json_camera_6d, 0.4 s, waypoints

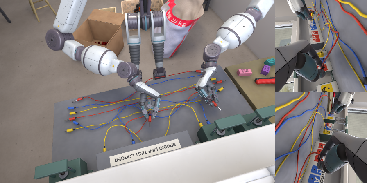R 61 119 822, -2 100 -9, 100 1 -9, 0, tips 20 43 153, 25 71 155, 9 56 79. L 385 50 855, 46 89 -5, 85 -43 30, 0, tips 20 -44 153, 25 -71 155, 9 -56 78. Camera 828, -6 -57 -82
{"right": {"position": [0.061, 0.119, 0.822], "rotation": [0.086, 0.090, 0.992, 0.996, 0.013, -0.088], "gripper": 0.000, "thumb": [0.020, 0.043, 0.153], "index": [0.025, 0.071, 0.155], "middle": [0.009, 0.056, 0.079]}, "left": {"position": [0.385, 0.050, 0.855], "rotation": [-0.245, 0.179, 0.953, 0.853, -0.428, 0.300], "gripper": 0.000, "thumb": [0.020, -0.044, 0.153], "index": [0.025, -0.071, 0.155], "middle": [0.009, -0.056, 0.078]}}

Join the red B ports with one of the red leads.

{"right": {"position": [0.161, 0.130, 0.831], "rotation": [-0.053, 0.087, 0.995, 0.974, -0.215, 0.071], "gripper": 0.000, "thumb": [0.023, 0.059, 0.148], "index": [0.027, 0.056, 0.150], "middle": [0.009, 0.056, 0.079]}, "left": {"position": [0.371, 0.086, 0.850], "rotation": [-0.137, 0.116, 0.984, 0.961, -0.225, 0.161], "gripper": 0.000, "thumb": [0.023, -0.059, 0.149], "index": [0.027, -0.056, 0.150], "middle": [0.009, -0.056, 0.079]}}
